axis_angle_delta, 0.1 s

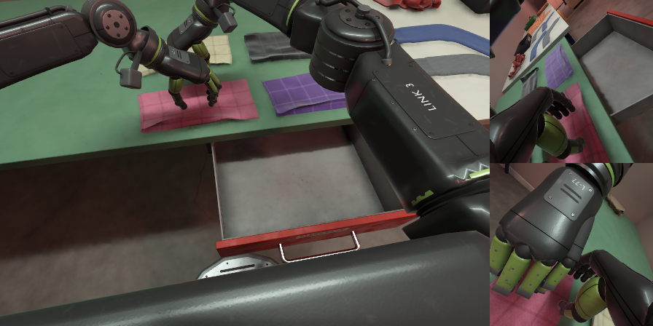R 597 41 883, 0 1 -100, -8 100 1, 48, tips 15 15 124, 21 78 125, 4 78 125, -12 79 121, -28 81 109. L 500 32 886, 6 1 -100, -8 100 0, 48, tips 15 -15 124, 21 -78 125, 4 -78 125, -13 -79 122, -27 -81 109. Base. Head -10 60. Camera 89 -10 1293, 49 -8 -87, -17 -99 0

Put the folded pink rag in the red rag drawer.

right position: 0.0 -0.1 -2.1; rotation: 0.55 -0.83 -0.10 0.5; thumb: 0.0 0.0 0.0; little: 0.1 -0.1 0.0
left position: 0.0 0.0 -2.1; rotation: -0.23 -0.96 0.14 0.1; gripper: 4.8; thumb: 0.0 -0.1 0.0; index: 0.0 0.0 0.0; middle: 0.0 0.0 0.0; ring: 0.0 0.1 -0.1; little: 0.0 0.0 0.0
base: 0.0 0.0 0.0
